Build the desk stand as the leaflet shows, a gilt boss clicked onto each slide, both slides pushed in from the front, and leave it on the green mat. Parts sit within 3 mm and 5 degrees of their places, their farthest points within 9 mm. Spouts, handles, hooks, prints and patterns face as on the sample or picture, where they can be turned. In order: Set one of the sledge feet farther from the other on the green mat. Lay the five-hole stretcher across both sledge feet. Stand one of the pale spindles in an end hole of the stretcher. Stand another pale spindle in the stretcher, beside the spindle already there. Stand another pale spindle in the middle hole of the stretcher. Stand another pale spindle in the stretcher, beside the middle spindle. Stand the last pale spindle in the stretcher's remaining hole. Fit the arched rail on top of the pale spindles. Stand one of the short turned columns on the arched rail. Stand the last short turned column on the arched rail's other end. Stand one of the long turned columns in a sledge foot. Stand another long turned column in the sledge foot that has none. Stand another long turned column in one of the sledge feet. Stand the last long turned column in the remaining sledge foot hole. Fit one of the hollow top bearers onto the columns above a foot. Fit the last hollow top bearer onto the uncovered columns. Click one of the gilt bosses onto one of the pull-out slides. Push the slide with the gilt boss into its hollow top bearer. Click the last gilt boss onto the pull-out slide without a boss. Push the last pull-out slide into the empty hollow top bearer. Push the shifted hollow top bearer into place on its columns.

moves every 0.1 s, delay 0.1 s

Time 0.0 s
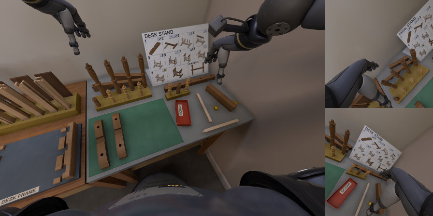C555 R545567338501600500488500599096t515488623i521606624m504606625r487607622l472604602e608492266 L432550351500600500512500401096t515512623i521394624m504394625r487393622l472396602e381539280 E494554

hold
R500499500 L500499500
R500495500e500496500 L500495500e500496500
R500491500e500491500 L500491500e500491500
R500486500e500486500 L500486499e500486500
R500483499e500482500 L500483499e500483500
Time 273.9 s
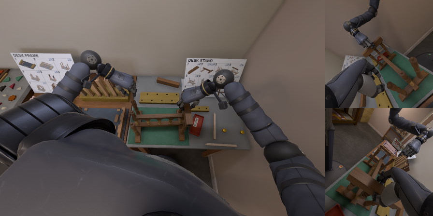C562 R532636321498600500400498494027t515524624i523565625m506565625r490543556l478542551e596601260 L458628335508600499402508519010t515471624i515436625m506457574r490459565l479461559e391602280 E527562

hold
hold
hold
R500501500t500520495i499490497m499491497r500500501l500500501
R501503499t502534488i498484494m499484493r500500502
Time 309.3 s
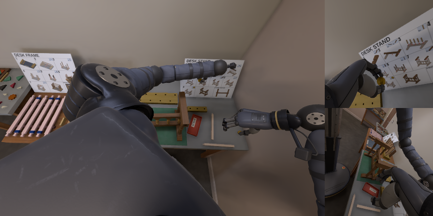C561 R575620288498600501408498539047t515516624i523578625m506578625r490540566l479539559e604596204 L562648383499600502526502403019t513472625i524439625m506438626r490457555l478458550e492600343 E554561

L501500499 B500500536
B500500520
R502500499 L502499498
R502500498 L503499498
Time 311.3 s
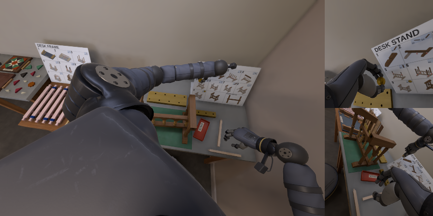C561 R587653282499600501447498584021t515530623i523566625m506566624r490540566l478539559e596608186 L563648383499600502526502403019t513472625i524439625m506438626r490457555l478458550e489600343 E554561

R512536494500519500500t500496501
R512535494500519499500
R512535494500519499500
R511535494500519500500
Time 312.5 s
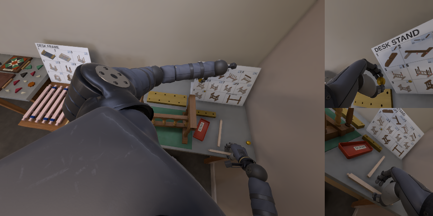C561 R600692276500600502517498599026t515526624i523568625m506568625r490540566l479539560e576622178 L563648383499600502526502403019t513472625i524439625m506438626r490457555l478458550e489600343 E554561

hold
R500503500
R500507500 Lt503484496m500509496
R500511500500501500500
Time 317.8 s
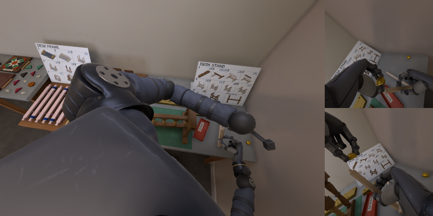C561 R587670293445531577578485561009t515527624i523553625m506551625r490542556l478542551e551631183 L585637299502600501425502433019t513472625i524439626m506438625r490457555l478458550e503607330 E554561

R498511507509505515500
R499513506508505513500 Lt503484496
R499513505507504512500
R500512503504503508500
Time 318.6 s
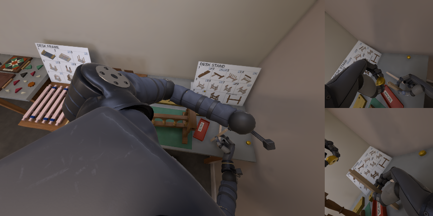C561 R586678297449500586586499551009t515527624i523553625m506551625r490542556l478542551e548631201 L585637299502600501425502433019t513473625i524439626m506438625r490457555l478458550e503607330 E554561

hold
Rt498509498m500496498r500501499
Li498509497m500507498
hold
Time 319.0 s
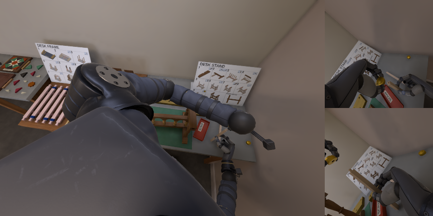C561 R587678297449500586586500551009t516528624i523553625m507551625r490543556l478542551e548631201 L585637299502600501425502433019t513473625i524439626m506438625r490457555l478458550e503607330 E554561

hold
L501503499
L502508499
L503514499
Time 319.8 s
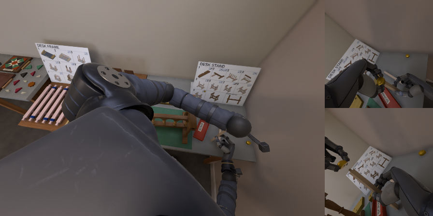C561 R587678297449500586586500551009t516528624i523553625m507551625r490543556l478542551e548631201 L587645298501600501425502433019t513473625i524439626m506438626r490457555l478458550e502609328 E554561

L500510500
L500507500
L500504500
L500504500
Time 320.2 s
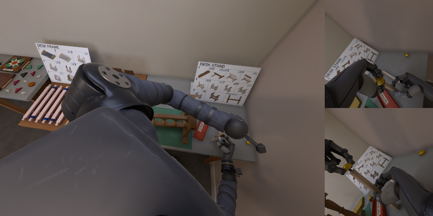C561 R587678297449500586586500551009t516528624i523553625m507552625r490543556l478542551e548631201 L587649298502600501425502433019t513473625i524439626m506439625r490457555l478458550e502610327 E554561

R500502500
hold
hold
L499499501e501497503
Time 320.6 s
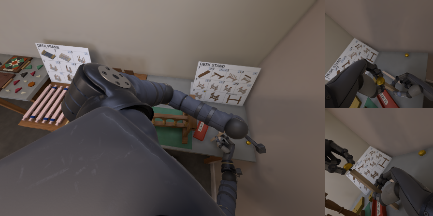C561 R587678297449500586586499551009t516528624i523554625m507552625r490543556l478542551e549631202 L588649298502600501425502433018t513473625i524439626m506439625r490457555l478458550e502610327 E554561

L499494501
L500486501
L500478500
L500476500
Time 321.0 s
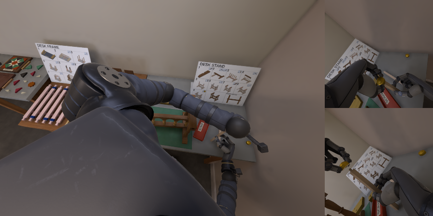C561 R587679297449500586586500551009t516528624i523554625m507552625r490543556l478542551e548631201 L587645298502600501425502433019t513473625i524439626m506439626r490457555l478458550e502609328 E554561

L500479500
L501486500
L501493500
hold
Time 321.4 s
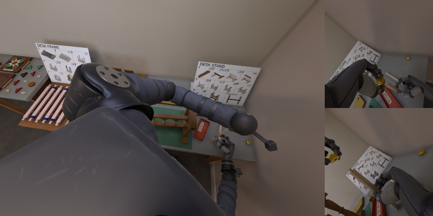C561 R587679297449500586586500551009t516528624i523554625m507552625r490543556l478542551e549631201 L587637298502600501425502433019t513473625i524439626m506439626r490457555l478458550e504607329 E554561

hold
Rt497508498
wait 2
L500504501
L500508502t504484496m500507497
L499514504
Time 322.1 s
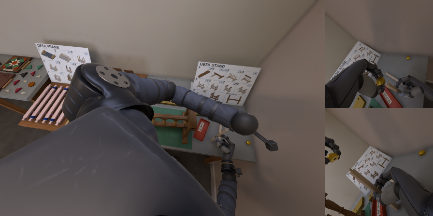C561 R587679297449500586586500551009t516528624i523554625m507552625r490543556l478542551e549631201 L587637298502600501425502433019t513473625i524439626m506439626r490457555l478458550e505607329 E554561

L499519504e493502502
L499520504
L500517503
L500513501t501484496
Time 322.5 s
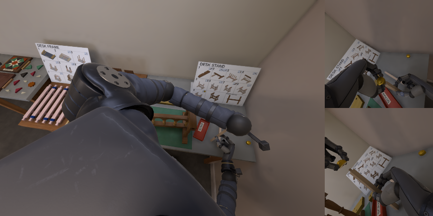C561 R587679297449500586586500551009t516528624i523554625m507552625r490543556l478542551e549631201 L587644300501600501425502433019t515473625i524439626m506439625r490457555l478458550e502609329 E554561

L500510500
L500507500
L500505501
hold
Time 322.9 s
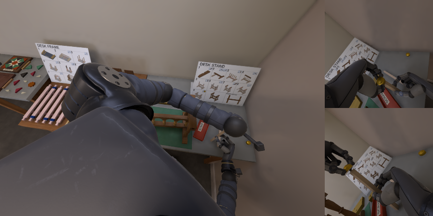C561 R587679297449500586586500551009t516528624i523554625m507552625r490543556l478542551e549631202 L587649300501600501425502433019t514473625i524439626m506439625r490457555l478458550e501610329 E554561

hold
L501500500
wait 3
Lt501492499i499505499m500503499
L500500500t500499500i500501500m500501500
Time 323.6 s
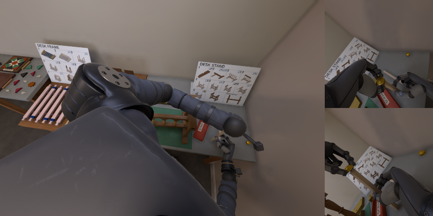C561 R587679297449500586586500551009t516528624i523554625m507552625r490543556l478542551e549631201 L587650300501600501425502433019t514473625i524439626m506439625r490457555l478458550e501610328 E554561

Lt500501500i500498500m500498500
Lt500502500i500497500m500497500
Lt500503500i500496500m500496500
Lt501503500i500494500m500494500r500501502l500501501
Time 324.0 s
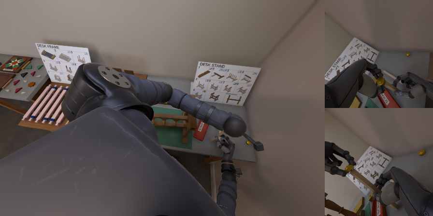C561 R587679297449500586586500551009t516528624i523554625m507552625r490543556l478542551e549631201 L587650300502600501425502433023t513475625i524437626m506437626r490457555l478458550e501610328 E554561

Lt501500499m500496499r500504504l501502505
Lt501498499i500498499r500501505l500501504
Lr500501503l501502504
Lr500499504l501501504
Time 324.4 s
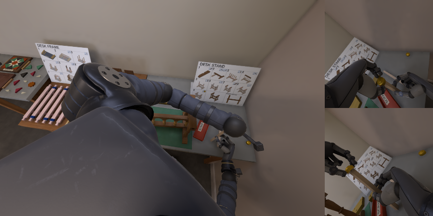C561 R587679297449500586586500551009t516528624i523554625m507552625r490543556l478542551e549631201 L587650300502600501425502433029t514476624i524431626m506432625r490459559l478460554e501610328 E554561

Lr500500504l501501504
Ll500499503
Lr500500502l500500502
hold
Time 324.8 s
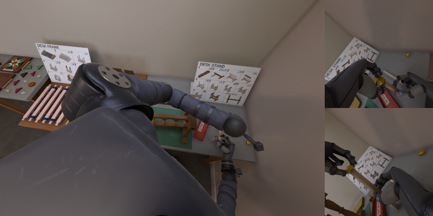C561 R587679297449500586586500551009t516528624i523554625m507552625r490543556l478542551e549631201 L587650300502600501425502433029t514475624i524432625m506432625r490459564l479461559e501610328 E554561

Lr500501501
L500498500r500501501
L500496500t501496500i500503500m500504500
L500494500
L500494500t500496500i500503500m500504500
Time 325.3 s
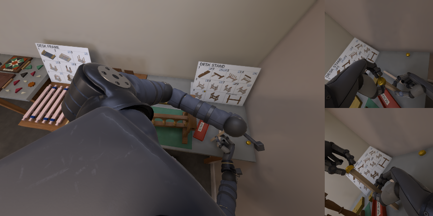C561 R587679297449500586586500551009t516528624i523554625m507552625r490543556l478542551e549631201 L587649300502600501425502433025t515473624i524433625m506434625r490460566l478461560e501610329 E554561

L500495500t500496500i500503500m500504500
L500496500i500503500m500504500
L500497500t500497500i500503500m500504500
Lt500497500i500504500m500504500
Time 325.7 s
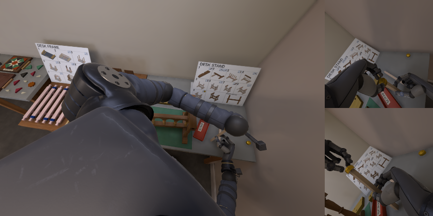C561 R587679297449500586586500551009t516528624i523554625m507552625r490543556l478542551e549631201 L587647300502600501425502433016t515469624i524437625m506439625r490460566l478461560e501609329 E554561

L500499500t500496500m500504500
Lt500496500i500504500m500504500
Lt500496500i500504500m500504500
Lt500496500i500504500m500504500
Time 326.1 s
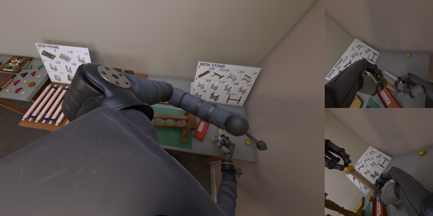C561 R587679297449500586586500551009t516528624i523554625m507552625r490543556l478542551e549631201 L587646300502600501425502433007t515465624i524442625m506444625r490460566l478461560e501609329 E554561

Lt500496500i500504500m500504500
Lt500496500i500504500m500504500
Lt500496500i500504500
L501501501t500499500i500502500m501500500
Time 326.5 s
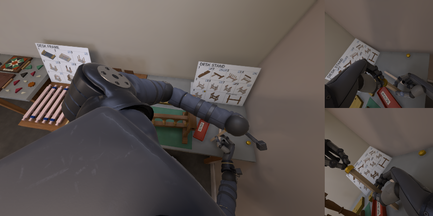C561 R587679297449500586586500551009t516528624i523554625m507552625r490543556l478542551e549631201 L587646300502600501425502433000t515460624i524446625m506449625r490460566l478461560e501609329 E554561

L501502502t500495498i499502499m500502499l500500499
L501504503t501490496i499504498m500505498r500500497l501500498
L500507502t500491497l501499497
L498510502t500493498i500502500m500503499r500500497
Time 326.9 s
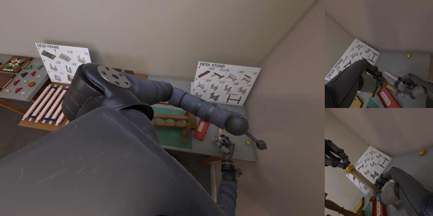C561 R587679297449500586586500551009t516528624i524554625m507552625r490543556l478542551e549631202 L587647301502600501425502433000t516458624i523449624m506450624r490460564l479461558e501609329 E554561

L497513501r500500497l500500497
L496516501l500500498
L496518501t500494498m500502499r500499498l500499498
L496518501t499496499
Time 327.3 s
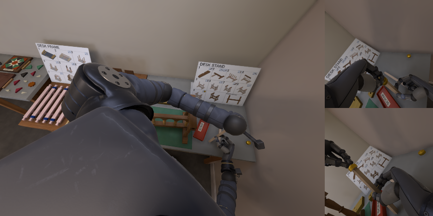C561 R586679297449500586586500551010t516527624i523554625m507550625r490543556l478542551e549631202 L588648302504600501425504433000t517456623i525445626m506450625r490460561l479461555e501610329 E554561

Rt495510497i499496498m499498499 L495517501
hold
Ri499497499m500501500
Rt497512498i500499500m500499500
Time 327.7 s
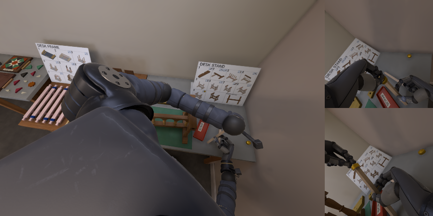C561 R586679297448500586586500552011t516524625i523552624m506548624r490543556l478542551e549631202 L588649302504600502426504433000t518452622i526442627m507449625r490459560l479460554e500610329 E554561

hold
L496512499
Rm500499499 L496509498e501499501
Rt496513497 L496504498
Rt497513497 L498496498
Rt496513497 L499488499t498502500i497506497m499501499r500500501l500500501
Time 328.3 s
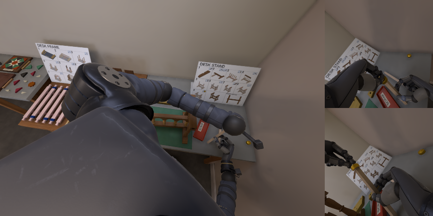C561 R586679297448500586586500552011t516524625i523553625m506548623r490543556l478542551e548631201 L588649302503600502426504433000t518453623i526442627m507449625r490459560l479460554e500609330 E554561

L499482502t498511501i499496499m500491501r500500502l500501502
Rt496510497i499496499 L497483512t498520501i500482501m500484501r500501505l500501504
Rm500497499 L494491525t499523501i501482500m500480501r500501505l500501504
L490502538i500488499m500485500r500501503
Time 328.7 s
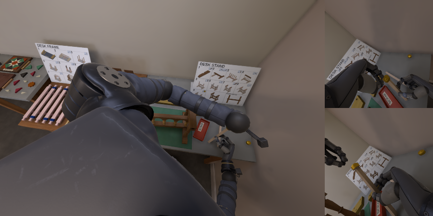C561 R586679297449500586586500551010t516527625i523555625m506550624r490543556l478542551e548631201 L586643303502600501425502433009t516464624i524439626m507441625r490459563l478460557e500608331 E554561

R499499500 L488513546i499495499r500500501e471491522
R499497500 L487521549e469491521
R499493500500498499500 L487524548e469492517
R497489498501495496500 L487526545e472494512
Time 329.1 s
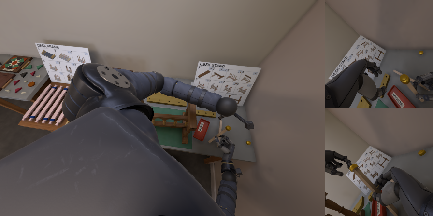C561 R586678297449500586586500551010t515527624i523554625m507550625r490543556l478542551e548631200 L582647321501600501425502433038t515480624i524427625m507427625r490460566l478461559e490604339 E554561

R492486495501491493500t500509498i500498499m499494497 L488527542e476495509
R488486494502488491500 L489524534
R487486494502486489500 L493517524
R487486494502485488500 L496510513
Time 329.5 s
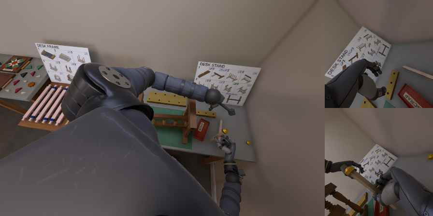C561 R583673295439504579579492561010t513527624i523553625m506551625r490543556l478542551e549631196 L577658339501600501425502433038t515480624i523427625m507426625r490460566l478461559e479602344 E554561

R487487494502485488500
R486487494502484488500 L500500500
R485487493502484488500t502509498m499493496
R485486493502485488500e516497490
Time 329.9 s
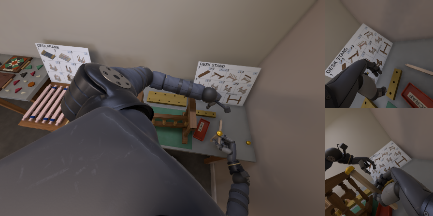C561 R576668292425514564561477576010t513527624i523553625m506551625r490543556l478542551e554631192 L575660342501600501425502433038t515480624i523427625m507426625r490460566l478461559e478602344 E554561

R485486494502485488500
R486486495502485488500
R485487494502484488500
R485486494502484488500
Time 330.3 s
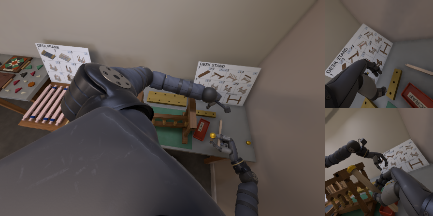C561 R570663289416527547537466586010t515527624i523553625m506550625r490543556l478542551e560629188 L575660342502600501425502433038t515480624i523427625m507426625r490460566l478461559e478602344 E554561

R484486494502485488500
R484486494502485488500
R484486494502484488500
R484486495502484488500
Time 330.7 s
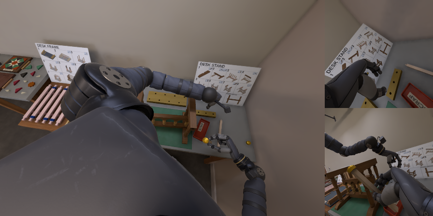C561 R563658285414542528510459591010t515527624i523554625m506550624r490543556l478542551e565627186 L575660342502600501425502433038t515480624i523427625m507426625r490460566l478461559e478602344 E554561

R484486495502485489500
R484486494502485489500
R483487493501485488500
R483486494501485488500
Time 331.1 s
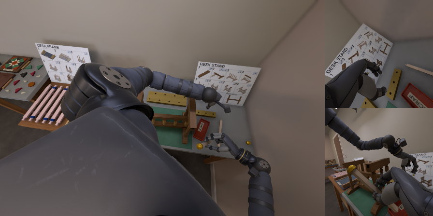C561 R556652282418556510482457589010t515527624i523554625m506550624r490543556l478542551e571625187 L575660342502600501425502433038t515480624i523427625m507426625r490460566l478461559e478602344 E554561

R483486494502485488500
R483486494502484488500
R482486494502484488500
R482486494502485488500
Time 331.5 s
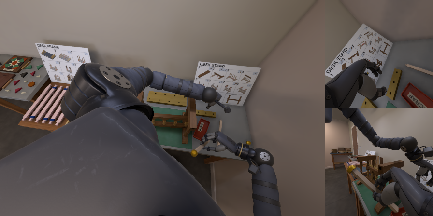C561 R550647279429570494455461581010t515527624i523554625m506550624r490543556l478542551e576623189 L575660342502600501425502433038t515480624i523427625m507426625r490460566l478461559e478602344 E554561

R482487493502485489500
R483487493501485489500
R482487493501485488500
R482486493502484488500
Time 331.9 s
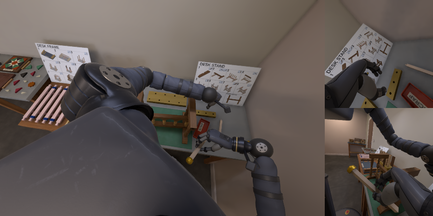C561 R543642276445582482432469567010t515527624i523554625m506550624r490543556l478542551e580621193 L575660342502600501425502433038t515480624i523427625m507426625r490460566l478461559e478602344 E554561

R482486493502484488500t502509498m500493496
R482487493502485488500
R481487493501485488500
R481487493501485489500
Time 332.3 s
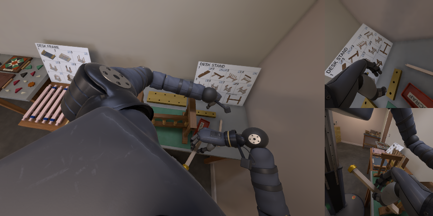C561 R536637272466591474415482549010t516527625i524554625m507550624r490543556l478542551e583618200 L575660342501600501425502433038t515480624i523427625m507426625r490460566l478461559e478602344 E554561

R483488493502486489500e508489523
R486490496502488491500e511486522
R491493501501491494500e510487521
R495496504500495497500e505491516
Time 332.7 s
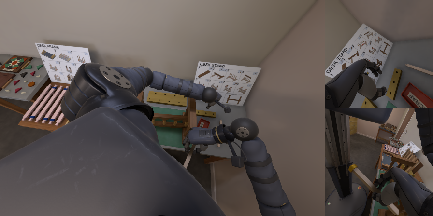C561 R530632270487595472405496530010t516527625i524554625m507549624r490543556l478542551e587614210 L576660342502600501425502433038t515480624i523427625m507426625r490460566l478461559e478602344 E554561

R498499505
R500500504
hold
hold
